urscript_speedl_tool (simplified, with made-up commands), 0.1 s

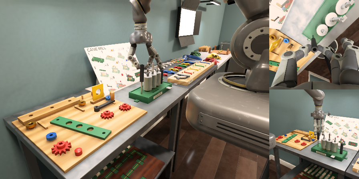R 38 192 821, 5 100 1, 100 -5 -2, 13, tips 0 -19 174, 30 95 176, 0 18 177, -30 96 176. Base. Camera 384, 0 37 93, 100 0 0

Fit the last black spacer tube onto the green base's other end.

speedl(in_tool([0.001, -0.006, 0.096, 0.00, 0.00, 0.00]), a=5)
rq_move(255)
set_thumb([0.000, 0.000, 0.000])
set_index([0.000, 0.000, 0.000])
set_middle([0.000, 0.000, 0.000])
set_ring([0.000, 0.000, 0.000])
set_base([0.000, 0.000, 0.00])
